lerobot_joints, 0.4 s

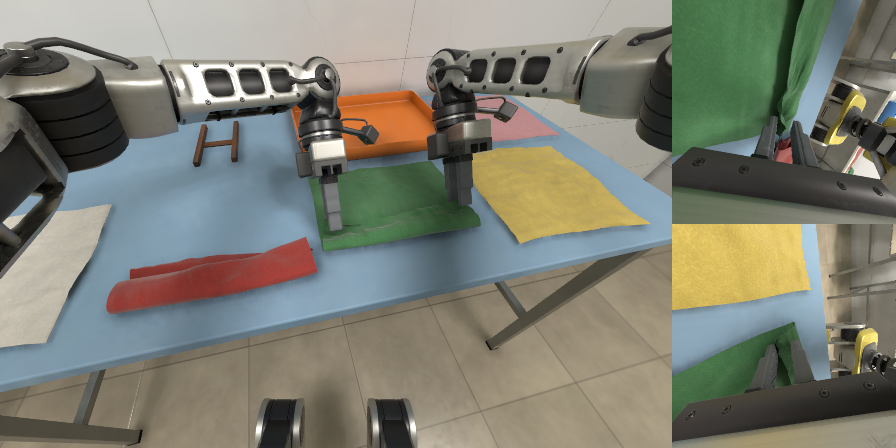R joints 99 20 -120 55 -56 112 -73, 457 -219 30, -62 -14 -77, -75 -17 64, 20. L joints 93 9 -103 64 -46 97 -25, 399 4 31, -63 -14 -76, -75 -17 65, 20. Torso joints 254. Base. Head 0 49. Camera 118 0 344, 66 0 -75, 0 -100 0
{"right_j1.pos": 99.2, "right_j2.pos": 20.2, "right_j3.pos": -119.9, "right_j4.pos": 54.9, "right_j5.pos": -55.9, "right_j6.pos": 112.0, "right_j7.pos": -72.9, "right_grip.pos": 18, "left_j1.pos": 92.6, "left_j2.pos": 9.1, "left_j3.pos": -102.8, "left_j4.pos": 63.9, "left_j5.pos": -45.6, "left_j6.pos": 97.3, "left_j7.pos": -24.6, "left_grip.pos": 18, "t1.pos": 254.0, "forward.pos": 0.0, "left.pos": 0.0, "turn_left.pos": 0.0, "pan.pos": 0.0, "tilt.pos": 48.7}

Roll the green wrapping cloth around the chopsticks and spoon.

{"right_j1.pos": 101.8, "right_j2.pos": 22.3, "right_j3.pos": -119.0, "right_j4.pos": 58.8, "right_j5.pos": -56.6, "right_j6.pos": 109.2, "right_j7.pos": -70.7, "right_grip.pos": 18, "left_j1.pos": 95.1, "left_j2.pos": 9.6, "left_j3.pos": -102.7, "left_j4.pos": 66.0, "left_j5.pos": -47.0, "left_j6.pos": 96.4, "left_j7.pos": -23.0, "left_grip.pos": 18, "t1.pos": 254.0, "forward.pos": 0.0, "left.pos": 0.0, "turn_left.pos": 0.0, "pan.pos": -0.1, "tilt.pos": 48.7}
